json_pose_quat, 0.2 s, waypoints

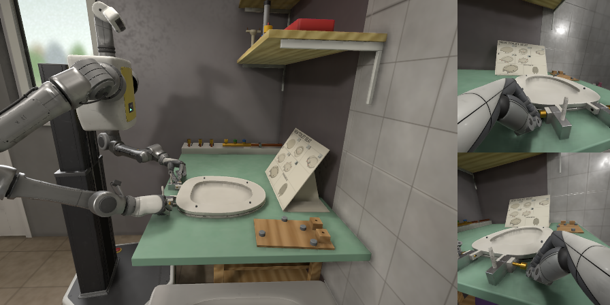R 259 -289 803, 32 63 -71, 95 -19 26, 0, tips 17 44 134, 18 55 136, 7 47 80, -11 44 71. L 315 -31 803, 11 -70 -70, -96 11 -26, 0, tips 17 -41 134, 19 -53 135, 7 -47 74, -11 -44 65. Base. Camera 329 -1107 1281, 20 93 -30, 98 -21 2
{"right": {"position": [0.259, -0.289, 0.803], "rotation": [0.134, -0.685, -0.621, -0.355], "gripper": 0.000, "thumb": [0.017, 0.044, 0.134], "index": [0.018, 0.055, 0.136], "middle": [0.007, 0.047, 0.080], "ring": [-0.011, 0.044, 0.071]}, "left": {"position": [0.315, -0.031, 0.803], "rotation": [0.191, 0.576, -0.720, 0.336], "gripper": 0.000, "thumb": [0.017, -0.041, 0.134], "index": [0.019, -0.053, 0.135], "middle": [0.007, -0.047, 0.074], "ring": [-0.011, -0.044, 0.065]}, "base": [0.000, 0.000, 0.000]}

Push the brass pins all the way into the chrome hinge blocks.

{"right": {"position": [0.261, -0.279, 0.804], "thumb": [0.020, 0.069, 0.123], "index": [0.023, 0.029, 0.123], "middle": [0.007, 0.047, 0.077], "ring": [-0.011, 0.044, 0.068]}, "left": {"position": [0.314, -0.034, 0.802], "thumb": [0.018, -0.045, 0.133], "ring": [-0.011, -0.044, 0.066]}}
